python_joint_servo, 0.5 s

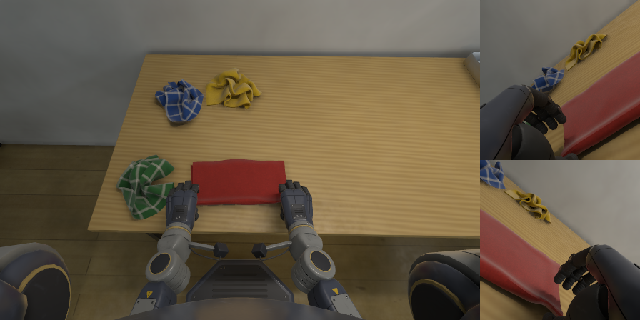R joints -4 -43 -15 112 -75 -17 71, 333 -124 839, 45 1 -89, 89 2 45, 39, tips 15 20 124, 21 75 125, 4 74 125, -12 74 121, -28 76 109. L joints 8 -46 -18 112 -81 -10 72, 332 130 839, 46 1 -89, -89 -2 -46, 40, tips 15 -19 124, 21 -74 125, 4 -74 125, -12 -75 122, -27 -77 109. Torso joints 639. Base. Head 0 60. Camera 96 0 1483, 50 0 -87, 0 -100 0
right.servo_j([-0.075, -0.746, -0.253, 1.957, -1.309, -0.304, 1.245])
right.gripper.move(0.039)
right.move_thumb(0.015, 0.020, 0.124)
right.move_index(0.021, 0.075, 0.125)
right.move_middle(0.004, 0.074, 0.125)
right.move_ring(-0.012, 0.074, 0.121)
right.move_little(-0.028, 0.076, 0.109)
left.servo_j([0.146, -0.802, -0.312, 1.955, -1.421, -0.183, 1.259])
left.gripper.move(0.040)
left.move_thumb(0.015, -0.019, 0.124)
left.move_index(0.021, -0.074, 0.125)
left.move_middle(0.004, -0.074, 0.125)
left.move_ring(-0.012, -0.075, 0.122)
left.move_little(-0.027, -0.077, 0.109)
torso.move(0.639)
base.move(0.000, 0.000, 0.000)
head.move(0.000, 1.050)

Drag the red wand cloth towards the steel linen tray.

right.servo_j([-0.505, -0.668, 0.009, 2.178, -0.493, -0.653, 0.579])
right.gripper.move(0.038)
right.move_index(0.021, 0.073, 0.125)
left.servo_j([-0.175, -0.691, -0.197, 2.182, -0.625, -0.633, 0.621])
left.move_thumb(0.015, -0.020, 0.124)
left.move_middle(0.004, -0.075, 0.125)
left.move_ring(-0.012, -0.075, 0.121)
left.move_little(-0.028, -0.077, 0.110)
head.move(-0.001, 1.051)
